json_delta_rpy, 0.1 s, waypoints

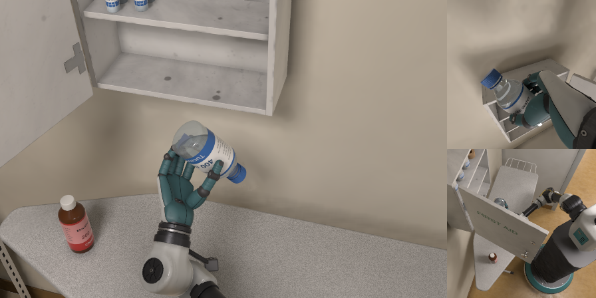R 364 -478 1196, 5 -68 73, 99 -5 -11, 58, tips 15 11 124, 22 84 125, 4 85 125, -13 84 122, -28 81 109. Camera -270 -189 1860, 65 -33 -68, -47 -88 -3

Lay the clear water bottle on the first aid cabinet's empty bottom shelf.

{"arm": {"position": {"x": -0.1, "y": 12.5, "z": 25.6}, "rotation": {"roll": 14.1, "pitch": -11.3, "yaw": 3.5}, "grip": 0.46, "thumb": {"thumb_x": -0.8, "thumb_y": 27.0, "thumb_z": -5.0}, "index": {"index_x": -0.3, "index_y": -16.0, "index_z": -1.2}, "middle": {"middle_x": -0.4, "middle_y": -8.4, "middle_z": -1.6}, "ring": {"ring_x": 0.1, "ring_y": -3.9, "ring_z": -0.3}, "little": {"little_x": 0.0, "little_y": -0.2, "little_z": 0.0}}}
